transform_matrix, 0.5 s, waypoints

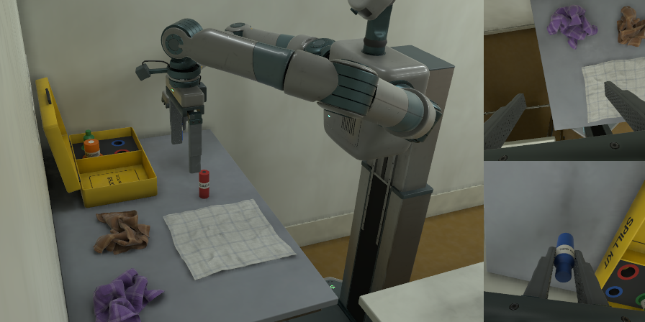R 491 -523 157, 2 -25 -97, 99 12 -1, 29. L 678 211 465, 0 0 -100, 0 -100 0, 128. Base. Camera 973 1223 1045, -34 -80 -49, -93 37 4
right matrix: -0.121 0.992 0.022 0.491 0.962 0.122 -0.246 -0.523 -0.247 -0.009 -0.969 0.157; gripper: 0.029
left matrix: 1.000 0.002 -0.002 0.678 0.002 -1.000 0.000 0.211 -0.002 0.000 -1.000 0.465; gripper: 0.128
base: 0.000 0.000 0.000

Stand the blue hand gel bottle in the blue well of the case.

right matrix: -0.356 0.930 0.094 0.635 0.899 0.368 -0.239 -0.670 -0.257 -0.001 -0.966 0.164; gripper: 0.025
left matrix: 1.000 0.002 -0.002 0.678 0.002 -1.000 -0.001 0.211 -0.002 0.001 -1.000 0.465
